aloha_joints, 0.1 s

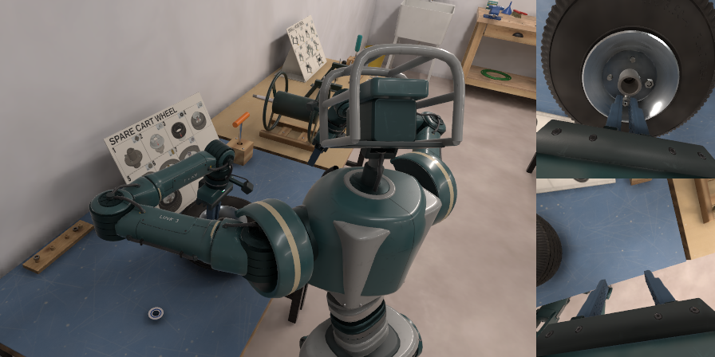R joints 93 56 -69 129 -91 100 41, 392 -199 206, 31 2 -95, 49 -86 14, 64. L joints 86 43 -85 119 -95 94 -74, 395 148 92, 6 3 -100, -50 86 0, 12. Torso joints 383. Base. Camera -394 574 844, 66 -50 -56, -55 -83 10
[1.495, 0.752, -1.480, 2.078, -1.665, 1.649, -1.295, 0.11, 1.617, 0.983, -1.212, 2.253, -1.593, 1.744, 0.711, 0.58, 0.383, 0.000, 0.000, 0.000]

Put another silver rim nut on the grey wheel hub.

[1.492, 0.754, -1.482, 2.078, -1.670, 1.645, -1.296, 0.00, 1.617, 0.983, -1.212, 2.253, -1.593, 1.743, 0.711, 0.58, 0.383, 0.000, 0.000, 0.000]
